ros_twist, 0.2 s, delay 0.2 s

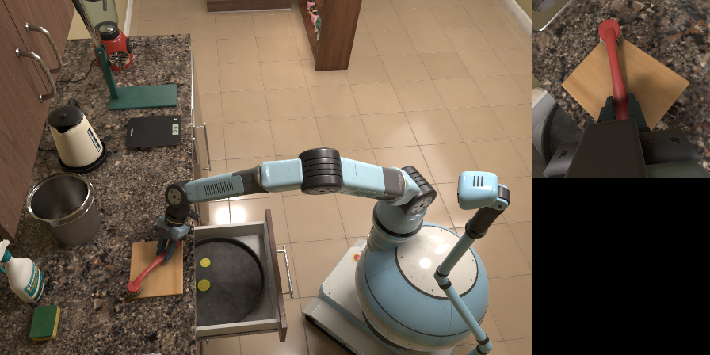R 676 700 944, -7 59 -80, 100 9 -3, 24. Camera 19 1040 2237, 36 -49 -79, -78 -62 2

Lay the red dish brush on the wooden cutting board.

twist: {linear: {x: -0.002, y: 0.003, z: -0.004}, angular: {x: 0.00, y: 0.00, z: 0.00}}
gripper: {position: 0.047}
